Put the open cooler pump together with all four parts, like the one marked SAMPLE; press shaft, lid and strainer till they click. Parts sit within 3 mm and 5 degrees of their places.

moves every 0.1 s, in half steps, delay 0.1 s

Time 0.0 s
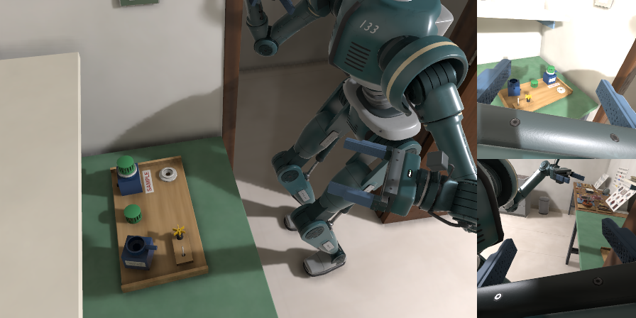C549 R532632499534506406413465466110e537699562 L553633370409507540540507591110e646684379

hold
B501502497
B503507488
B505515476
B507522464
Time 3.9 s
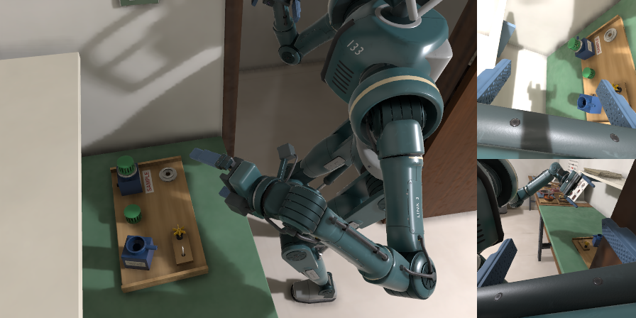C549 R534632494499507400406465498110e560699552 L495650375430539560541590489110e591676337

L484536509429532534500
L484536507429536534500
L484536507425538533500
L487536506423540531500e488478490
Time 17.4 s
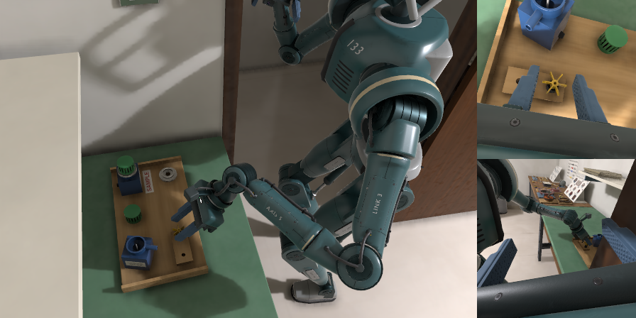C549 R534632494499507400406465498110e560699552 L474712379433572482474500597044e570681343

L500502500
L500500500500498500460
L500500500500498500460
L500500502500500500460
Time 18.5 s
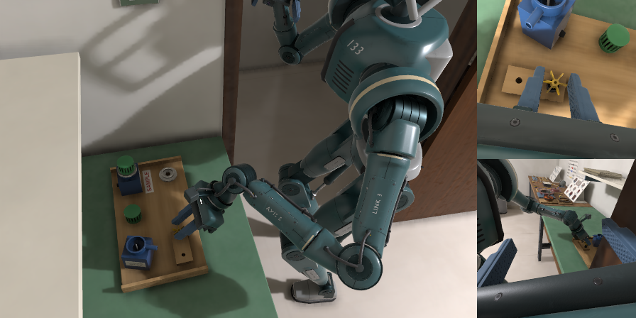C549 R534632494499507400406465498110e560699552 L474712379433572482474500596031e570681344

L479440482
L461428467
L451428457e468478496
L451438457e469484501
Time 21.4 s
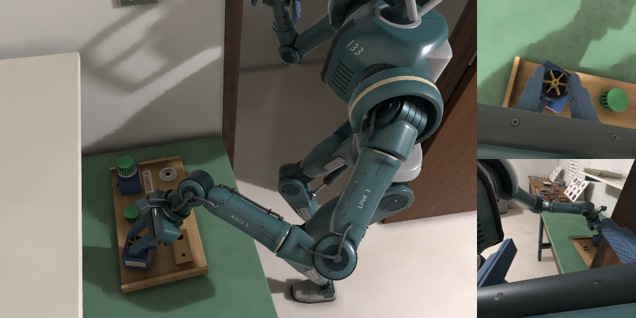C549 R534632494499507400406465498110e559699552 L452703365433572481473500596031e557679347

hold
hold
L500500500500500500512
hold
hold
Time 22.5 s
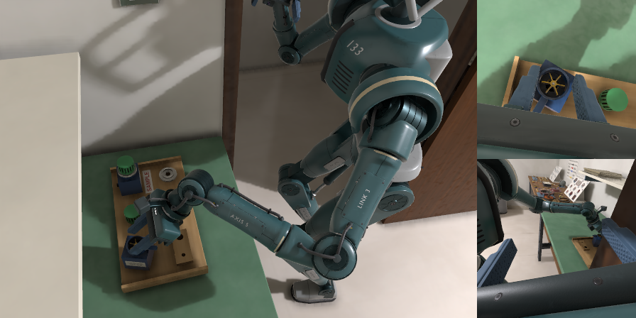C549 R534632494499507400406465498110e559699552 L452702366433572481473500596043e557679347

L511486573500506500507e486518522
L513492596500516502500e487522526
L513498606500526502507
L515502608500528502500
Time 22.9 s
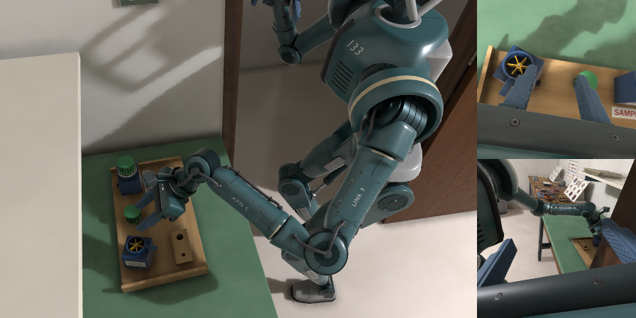C549 R533632494499506400406465498110e560699552 L454700382431571487482500598054e554681351

L515504610502526500506
L516506613502526500500
L517508611500526500507e481522539
L516510604500528502500e483522538
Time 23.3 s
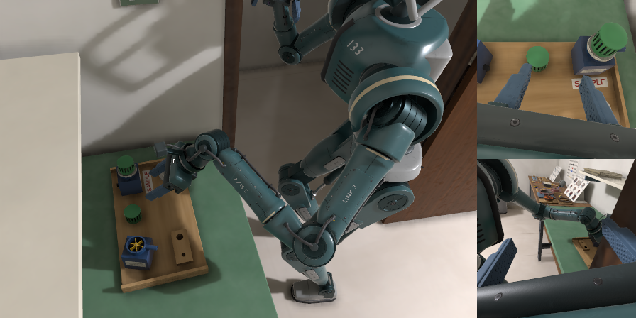C549 R533632494499507400406465498110e560699552 L458701406429571501501500600066e550684357

L514514594500526502506e486518532
L511526583500518500500e487520536
L511534575
L507536550
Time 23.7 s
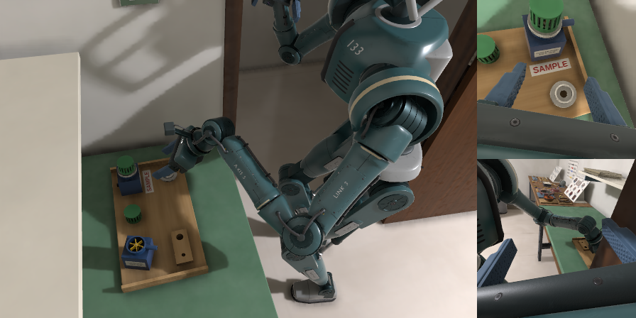C549 R534632494499507400406465498110e560699552 L460705426430570512517501599075e547689365

L504530523
L501518504
L502506500
hold
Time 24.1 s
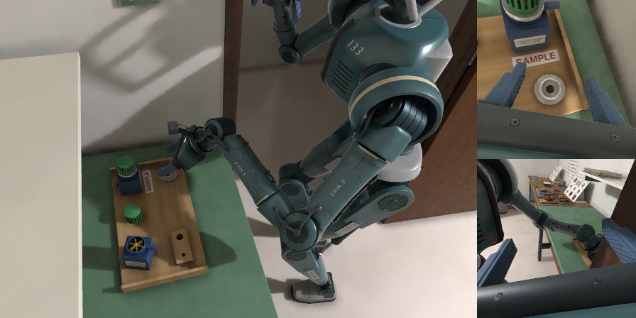C549 R534632494499507400406465498110e560699552 L461710430430570512517500599075e547692369

L500500500
L500502500500500500482
L500512500
L500524498500500500469
L500534498
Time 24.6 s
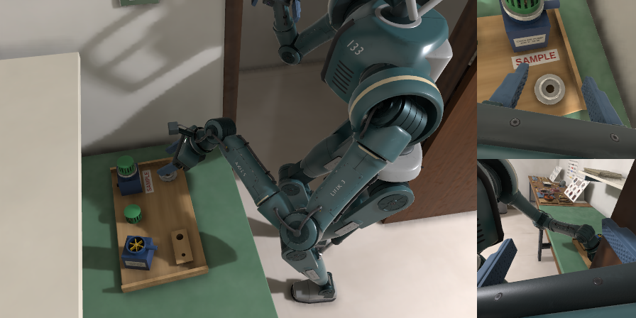C549 R534632494499507400406465498110e560699552 L461711431430570512517500599069e547692369

L500540498
L500534498
L500524500
L500512500
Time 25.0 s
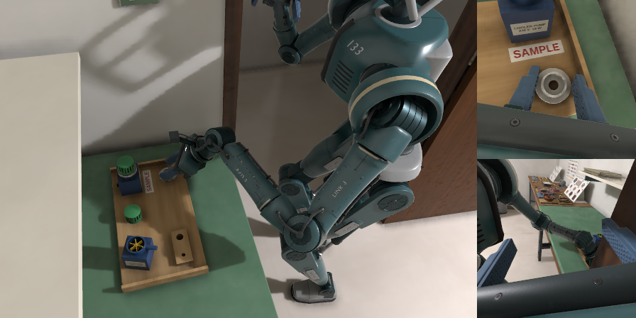C549 R534632494499507400406465498110e560699552 L461719430430571512517500599043e549694369

L500506500
hold
hold
L500500500500500500460
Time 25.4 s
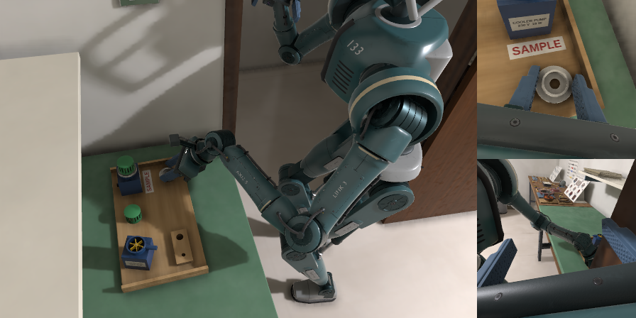C549 R534632494499507400406465498110e560699552 L461721430430570512517500599043e550694369

L500500500500500500460
L500500500500500500460
L500500500500500500466
hold
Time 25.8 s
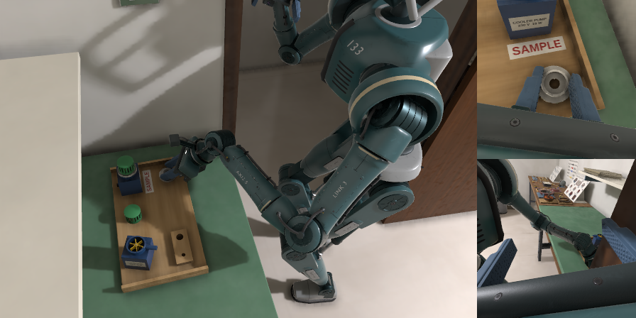C549 R534632494499507400406465498110e560699552 L461721430430570512517500599033e550694369

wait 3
L500482498
L501462494
L499442471e496482479
L500434443
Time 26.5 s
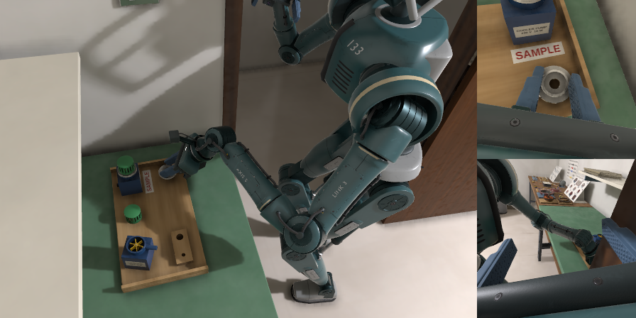C549 R534632494499506400406465498110e560699552 L461715429430570512517500599033e549693369

L500442421500496500500
L501458407500492500500
L502472399500492500500
L501480394500492500500e541466440
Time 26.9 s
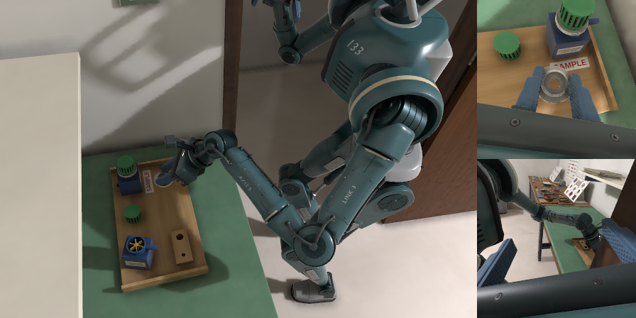C549 R533632494499506400406465498110e560699552 L462704412429570509513500599033e551687358

L501486394500494500500e542466445
L501488392500494500500e544460445
L501488392500494500500e544454447
L501490392500494500500e543452453
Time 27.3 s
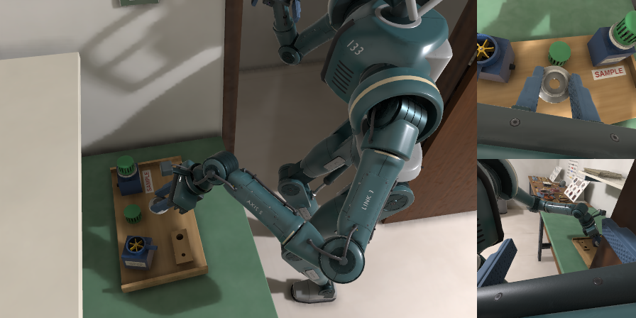C549 R533632494499506400406465498110e560699552 L462701389429570506509500600033e561679345

L501490403500494500500e537456462
L501490415500494500500e532460469
L501494437e522470480
L501496460500498500500
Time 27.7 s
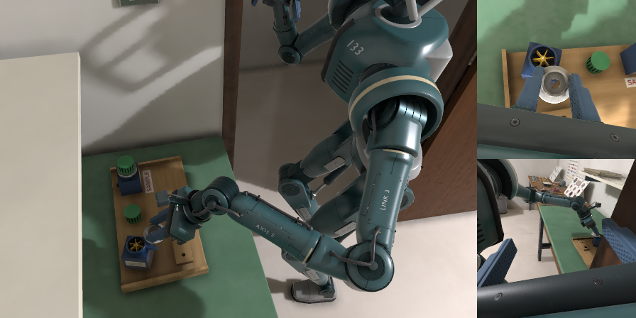C549 R534632494499506400406465498110e560699552 L462699369429570503505500600033e569669337

L501500482
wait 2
L500500500
L498500500
L490500500
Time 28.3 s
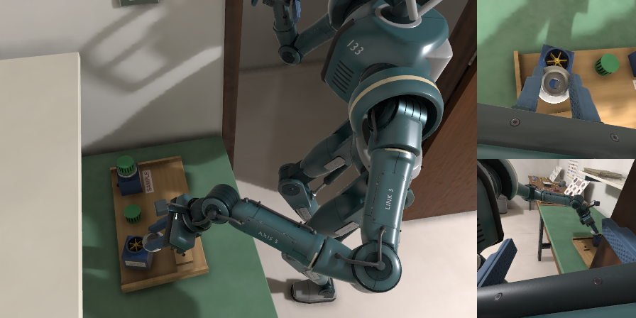C549 R534632494499507400406465498110e560699552 L462698365429570503504500600033e571666335

L477500502
L463502502
L455506502498498500500
L461510503
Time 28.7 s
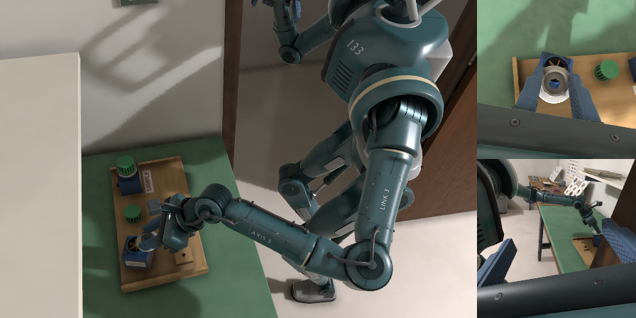C549 R534632494499507400406465498110e560699552 L458699366429570503504500600033e567669337

L475514504
L488512500
L496512499
L500514500
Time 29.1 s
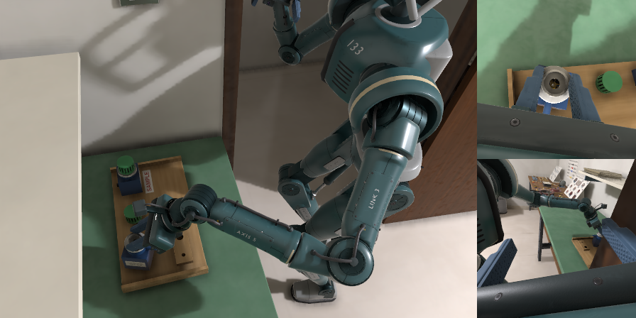C549 R534632494499507400406465498110e560699552 L452701366429570502503501600033e561672341

L502516500
L500516500
L500518500
L500524500
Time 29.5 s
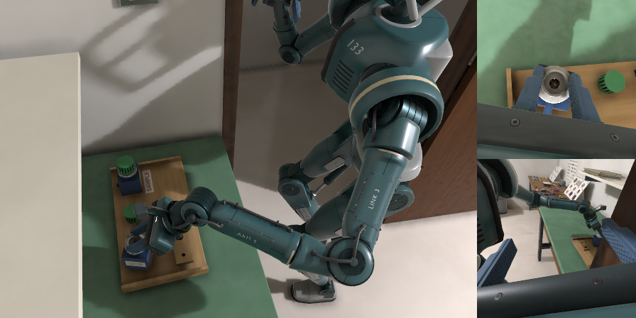C549 R534632494499506400406465498110e560699552 L452703366428570502503501600033e562673341

L502530500
L500530500
L500528500
L500520500
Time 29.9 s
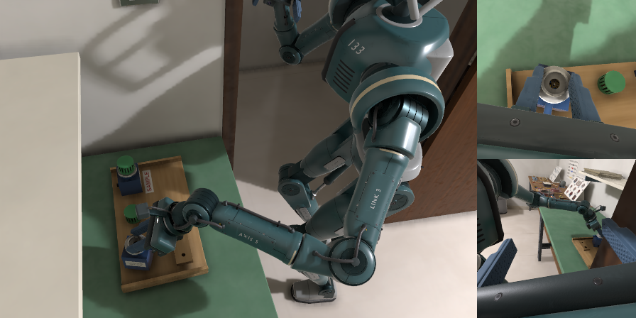C549 R534632494499506400406465498110e560699552 L452703366427568502503501600033e562673341

L500508500
L500500500
L500492500
L500488500
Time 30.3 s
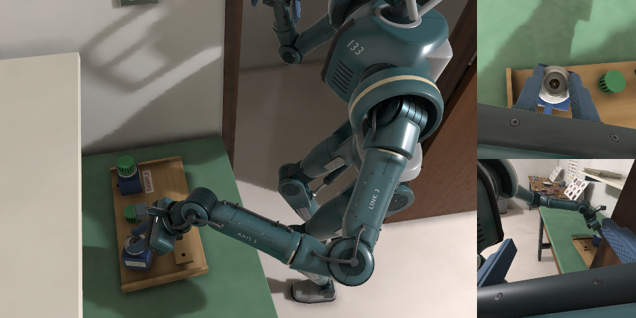C549 R534632494499506400406465498110e560699552 L452703366429570502503501600033e562673341

L500484500
hold
hold
L500496500
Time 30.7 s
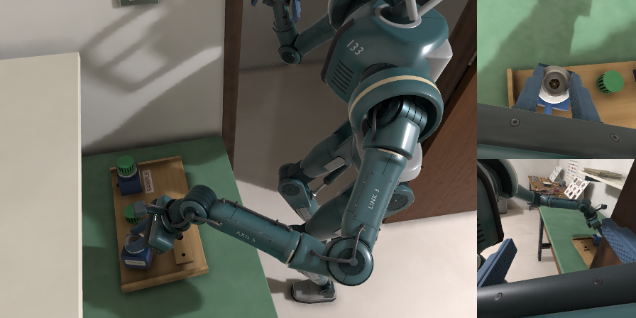C549 R533632494499507400406465498110e560699552 L452701366429571502503501600033e561672341

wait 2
L500504500
L500510500
L502512500
L502506500500500500514
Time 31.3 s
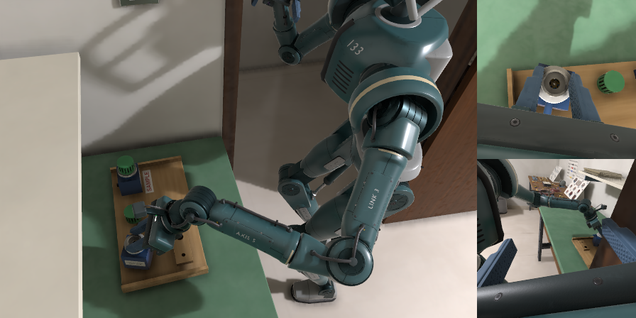C549 R533632494499507400406465498110e560699552 L452702366429570502503501600033e561673341

hold
L500504500
hold
hold
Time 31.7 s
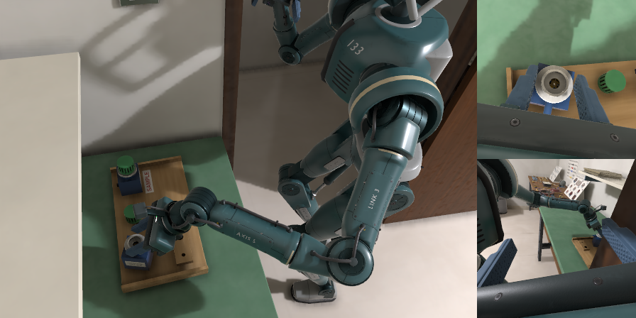C549 R534632494499507400406465498110e560699552 L452703366429570502503501600047e562673341

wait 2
L500488502
L499474508
L489468537
L480476567500496502514e459526535
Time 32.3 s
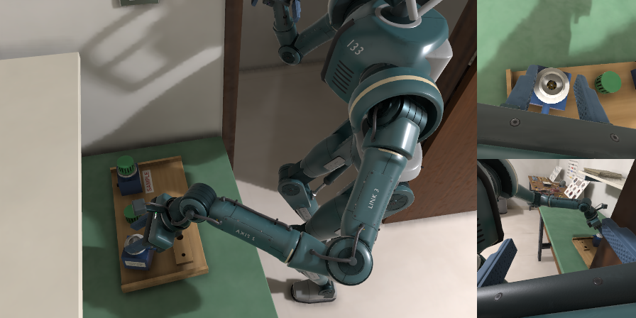C549 R534632494499507400406465498110e560699552 L451700367429571502503501600047e561672341

L471488592500494502500
L470500598500492502525
L474518591500494502500
L478534575502496502500
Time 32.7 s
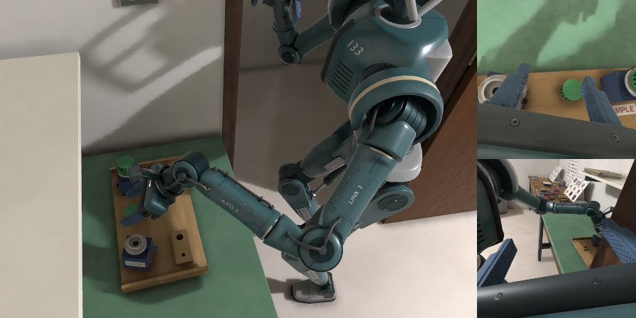C549 R533632494499507400406465498110e559699552 L446698386428570499499501600072e551678351

L488538547
L494532519
L499520504
hold
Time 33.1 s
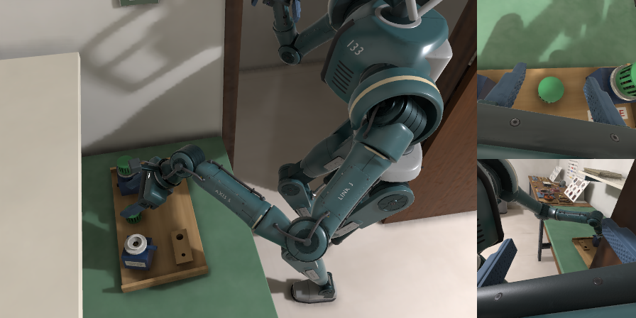C549 R534632494499507400406465498110e560699552 L443706395428569498498500600075e546683359

hold
hold
L500512500500500500487
L500528500500500502479
L500542500
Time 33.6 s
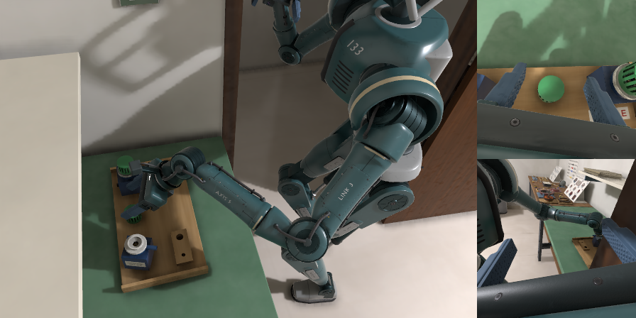C549 R534632494499507400406465498110e560699552 L443708395428569498498500600070e547683359

L500548498
L502540500
L502526500e508514510
L500514500e505510507
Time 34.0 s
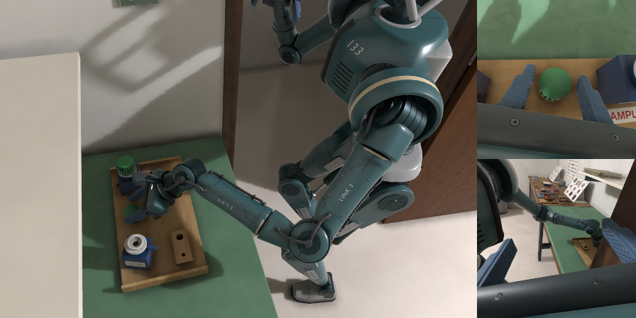C549 R533632494499507400406465498110e560699552 L443716395427568498498500600054e549686360

hold
hold
L500500500
L500500500500498500460
L500500500500498500460
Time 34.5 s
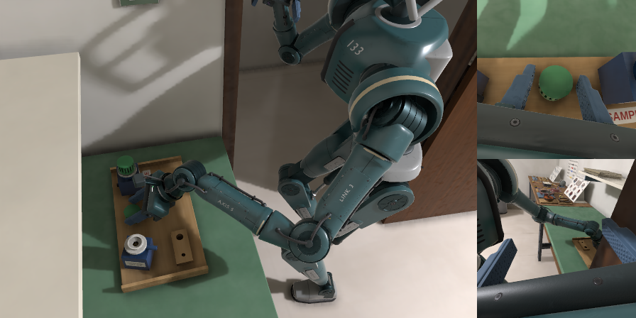C549 R534632494499506400406465498110e560699552 L443717395427568498498500600054e549687361

L500500500500500500460
L500500500500500500460
hold
hold
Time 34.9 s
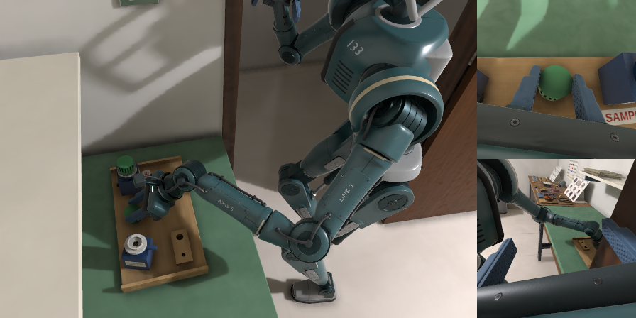C549 R534632494499506400406465498110e560699552 L443717395427568498497500600040e549687361

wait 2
L500482500
L502458498
L503428492
L509406485
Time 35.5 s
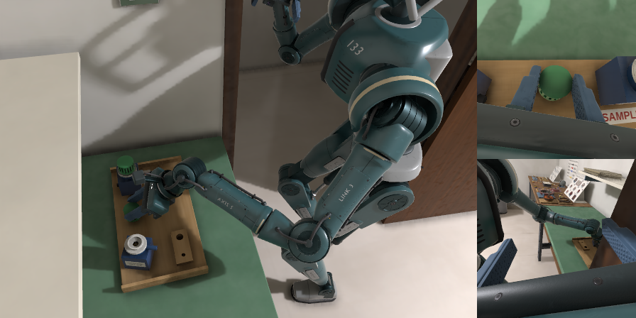C549 R533632494499507400406465498110e560699552 L443713394427568498497500600040e549686360

L520404467
L534420447
L548452427
L556484415e573468434
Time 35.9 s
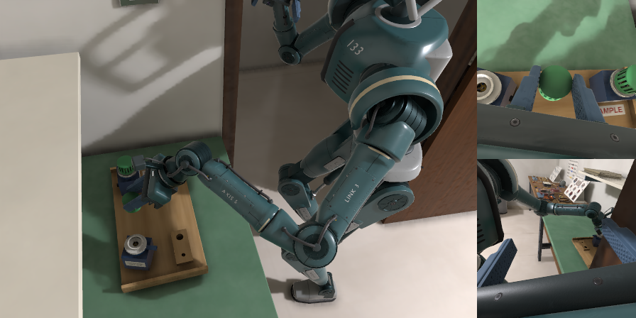C549 R533632494499506400406465498110e560699552 L447696390427568498497500600040e550678352

L556502413e580466437
L551508422e575460444
L537506442
L522504465
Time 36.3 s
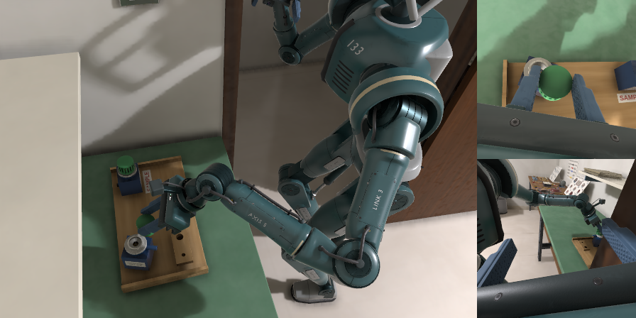C549 R534632494499506400406465498110e560699552 L460693370427568498497500600040e566670339

L511502486
L503502494
hold
hold
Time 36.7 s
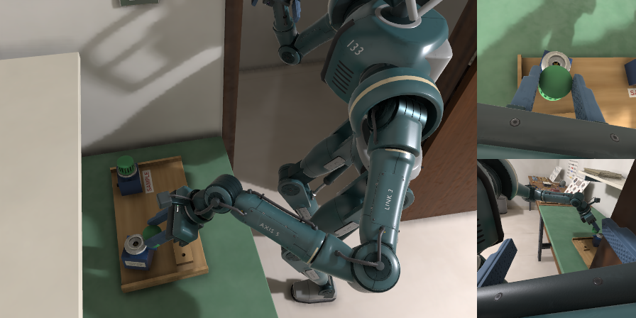C549 R534632494499506400406465498110e560699552 L463694366427568498497500600040e570667335

L490500500
L478500500
L464502500
L455504502500502500500
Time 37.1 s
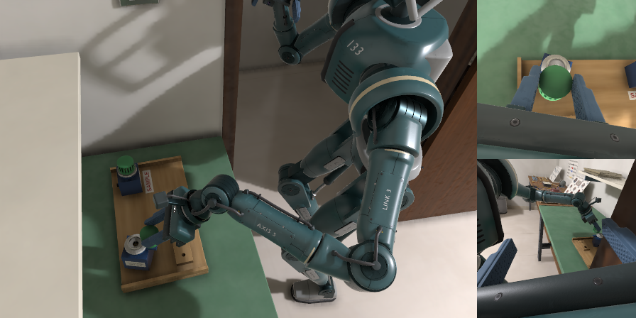C549 R534632494499507400406465498110e560699552 L460693366427568498497500600040e568668336

L461506501
L473510501
L486510499
L496512501
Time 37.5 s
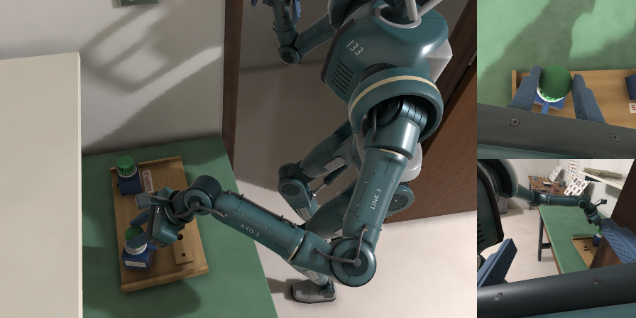C549 R533632494499507400406465498110e560699552 L452695366427568498498500600040e562671341

L500514500
L500518500
L500520500
L502524500500500498500
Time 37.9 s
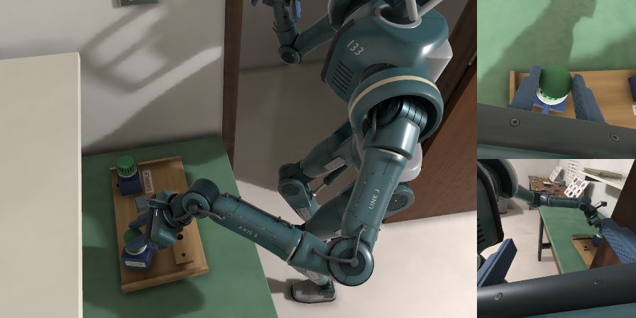C549 R534632494499507400406465498110e560699552 L452697366427568498498500600040e562673341

L500526500
L502532498
L500534498
hold
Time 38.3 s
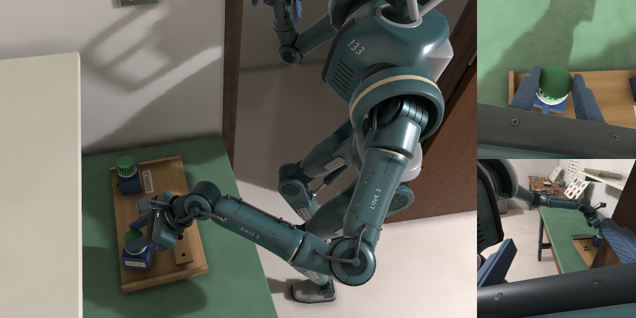C549 R534632494499506400406465498110e560699552 L452699366425567499498500600040e562673341

L500520500
L500506500
L500496500
L500488500
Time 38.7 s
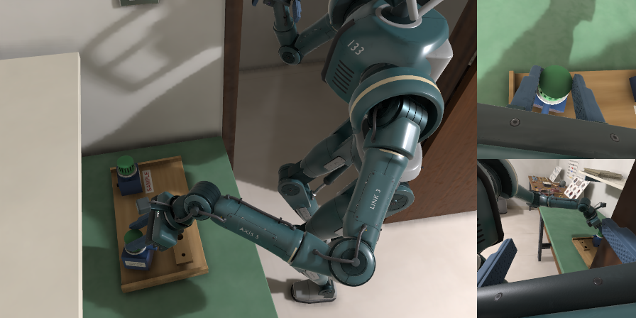C549 R534632494499506400406465498110e560700552 L452699366426567498498500600040e562673341

L500484500
L500482500
hold
hold
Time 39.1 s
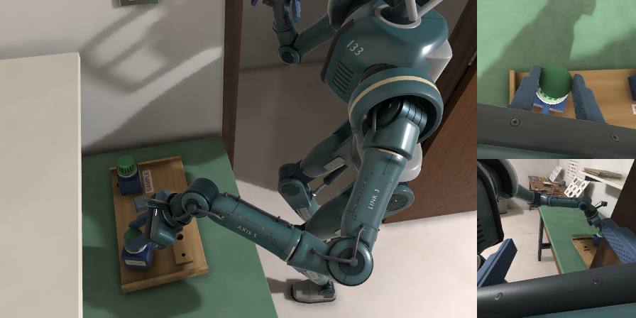C549 R533632494499507400406465498110e559699552 L452697366428569499498500600040e561672341

hold
L500504500
L500510500
L502510500
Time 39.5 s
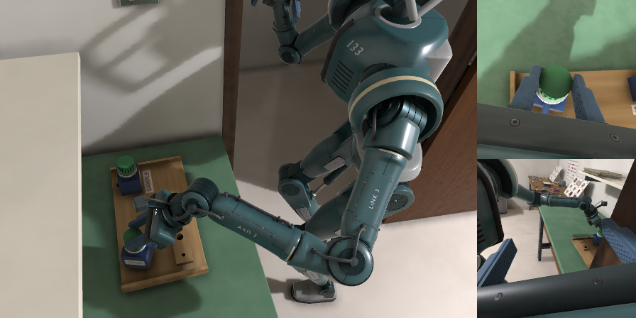C549 R533632494499507400406465498110e559699552 L452697366428569498498500600040e561672341

L502506500500500500516
hold
hold
hold
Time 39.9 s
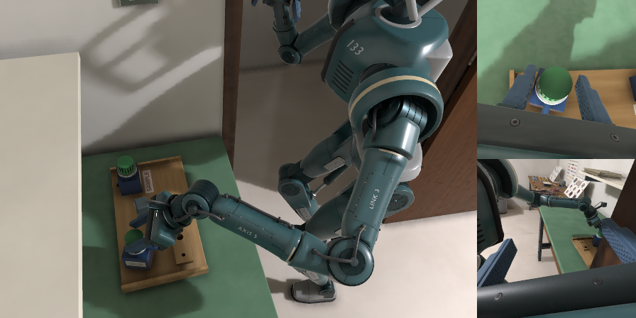C549 R534632494499507400406465498110e560699552 L452698366427569498498500600056e561672341

hold
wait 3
L500488500500500500506
L502472500500500500519
L516454499e506486491
